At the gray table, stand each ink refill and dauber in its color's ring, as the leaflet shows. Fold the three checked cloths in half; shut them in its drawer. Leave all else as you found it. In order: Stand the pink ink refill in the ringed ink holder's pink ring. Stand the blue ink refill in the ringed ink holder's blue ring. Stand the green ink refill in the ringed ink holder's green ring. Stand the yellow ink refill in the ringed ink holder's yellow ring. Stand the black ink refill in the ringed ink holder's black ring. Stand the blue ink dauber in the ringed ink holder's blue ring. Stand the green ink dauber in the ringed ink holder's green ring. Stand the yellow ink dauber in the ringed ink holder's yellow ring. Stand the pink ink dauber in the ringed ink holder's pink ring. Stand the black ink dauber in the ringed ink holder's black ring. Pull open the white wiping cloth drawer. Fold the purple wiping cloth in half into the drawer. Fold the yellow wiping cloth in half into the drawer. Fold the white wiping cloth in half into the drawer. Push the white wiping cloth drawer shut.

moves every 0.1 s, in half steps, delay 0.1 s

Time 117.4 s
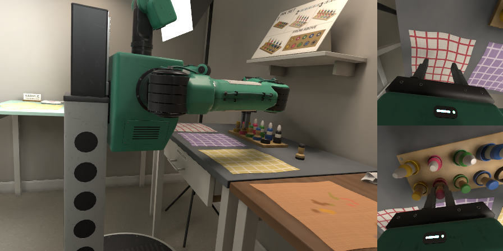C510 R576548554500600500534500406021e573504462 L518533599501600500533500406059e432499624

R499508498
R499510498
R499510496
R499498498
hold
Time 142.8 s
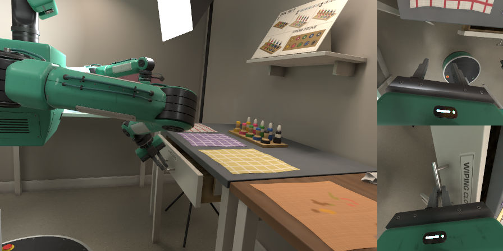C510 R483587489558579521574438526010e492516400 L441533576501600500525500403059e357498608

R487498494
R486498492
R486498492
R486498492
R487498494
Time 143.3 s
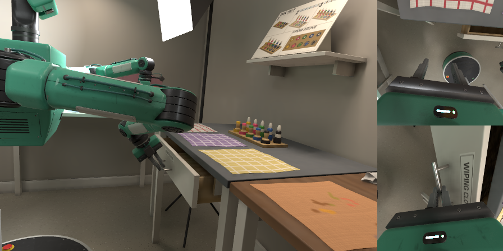C510 R480587488558579521574438526010e492516400 L441533576501600500525500403059e357498608

R487498494
R486498492
R485498493
R486498492
R487498494
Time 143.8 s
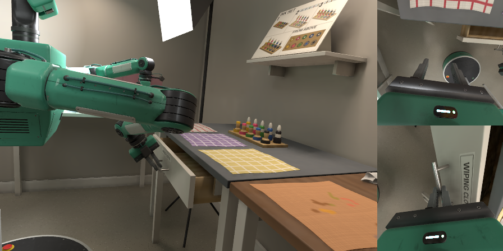C510 R477587487558579521574438526010e492517401 L441533576501600500525500403059e357498608

R487498494
R487498494
R487498494
R486498492
R486498492
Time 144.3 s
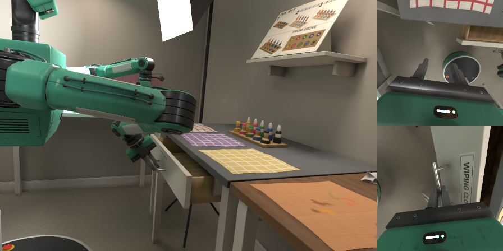C510 R474587486558579521574438526010e492518401 L441533576501600500525500403059e357498608

R487498494
R487498494
R487498494
R486498492
R486498492
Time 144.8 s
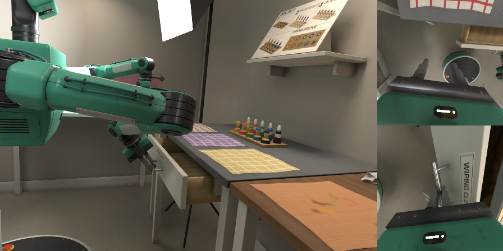C510 R471587485558579521574438526010e492519402 L441533576501600500525500403059e357498608

R486498492
R487498494
R487498494
R486498492
R485498493
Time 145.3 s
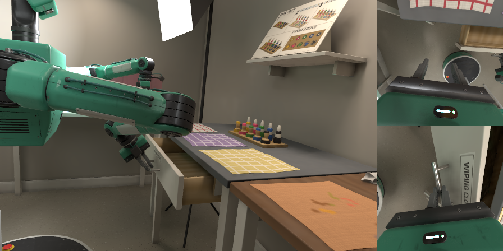C510 R468587484558579521574438526010e492519403 L441533576500600500525500403059e357498608

R486498492
R487498494
R487498494
R487498494
R487498494
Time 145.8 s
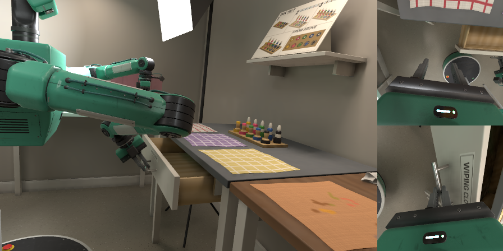C510 R465587482558579521574438526010e492520404 L441533576501600500525500403059e357498608

R487498494
R486498492
R486498492
R487498494
R487498494
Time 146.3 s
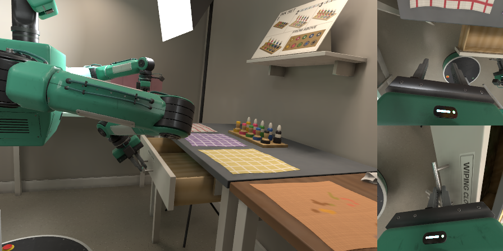C510 R462587481558579521574438526010e491522405 L441533576501600500525500403059e357498608

R486498492
R486498492
R486498492
R486498492
R487498494
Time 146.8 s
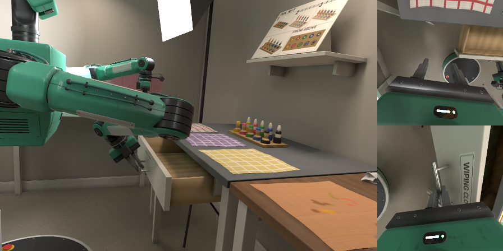C510 R459587480558579521574438526010e491523406 L441533576500600500525500403059e357498608

R487498494
R487498494
R486498492
R486498492
R486498492
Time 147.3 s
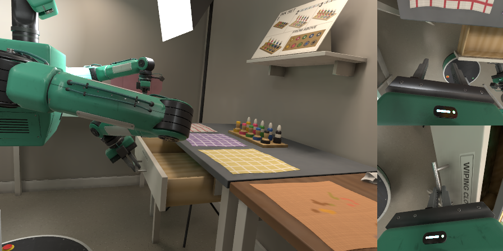C510 R456587479558579521574438526010e490524407 L441533576501600500525500403059e357498608

R487498494
R487498494
R487498494
R487498494
R486498492
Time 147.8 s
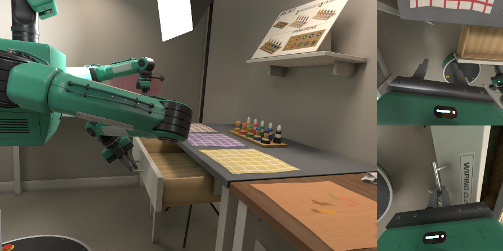C510 R453587478558579521574438526010e490525408 L441533576501600500525500403059e357498608

R486498492
R486498492
R487498494
R487498494
R487498494
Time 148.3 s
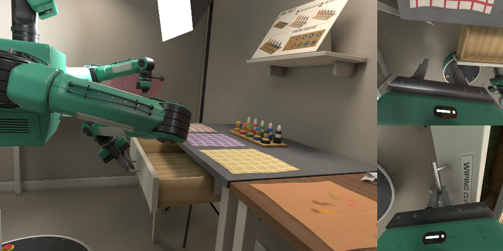C510 R450587477558579521574438526010e489527410 L441533576500600500525500403059e357498608

R486498492
R486498492
R487498494
R487498494
R486498492
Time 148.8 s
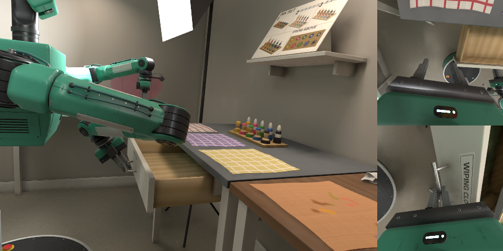C510 R447587476558579521574438526010e489528411 L441533576500600500525500403059e357498608

R485498493
R486498492
R487498494
R487498494
R486498492502500499500
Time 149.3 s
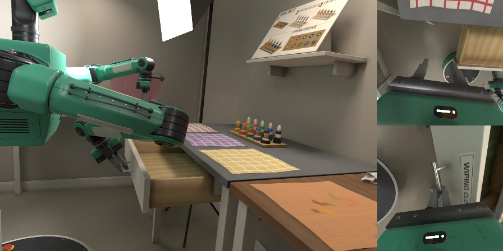C510 R444587475558579521574438526010e488530413 L441533576500600500525500403059e357498608

R486498492
R486498492
R487498494
R487498494
R487498494
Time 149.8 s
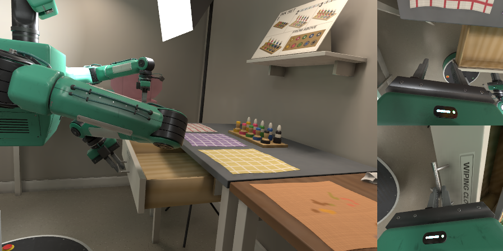C510 R441587474558578521574438526010e487531415 L441533576500600500525500403059e357498608

R486498492
R486496492
R486496492
R487496494
R487496494
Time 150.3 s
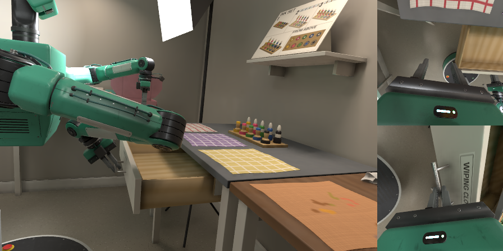C510 R438587473558578521574438526010e486533417 L441533576500600500525500403059e357498608

R487496494
R486496492
R486496492
R486496492
R489496493
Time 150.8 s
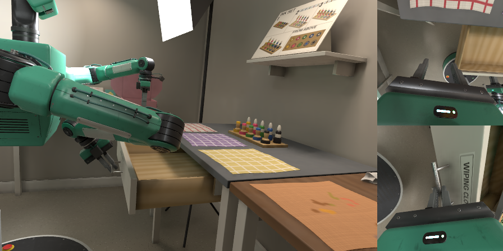C510 R435587472558578521574438526010e485535419 L441533576501600500525500403059e357498608

hold
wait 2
R494498496499500503506
R490498495498500507500e503490501
R485498493497500510500e504482505
R485498493497502510500e503480507
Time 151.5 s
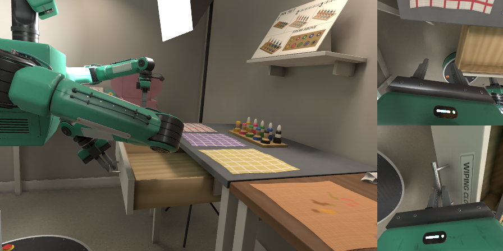C510 R434587471557580520575440527010e485535420 L441533576500600500525500403059e357498608

R485498493497502510500e505484502
R485498493498500511500e504480500
R485498493498500511500e504480500
R485498493497500510500e504484500
R486498492497500510500e504486499
